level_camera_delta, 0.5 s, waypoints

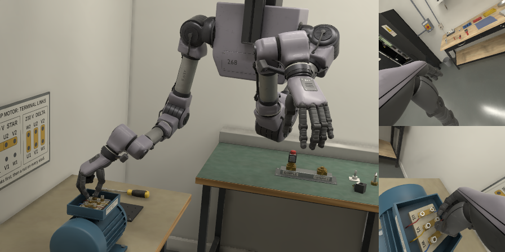R -286 657 1493, 0 100 1, -94 0 -33, 13, tips 15 33 125, 22 61 125, 5 61 125, -11 40 66, -27 38 59. L 271 284 1053, 0 100 0, -24 0 97, 96, tips 15 12 123, 26 -105 124, 5 -106 125, -16 -106 122, -40 -102 103. Base. Camera 883, 2 26 97, 100 -7 0

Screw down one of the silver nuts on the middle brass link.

R499500502499387499499t500501500i500500500m500500500r500501500l500500500 L500500500500500500500 B500500500
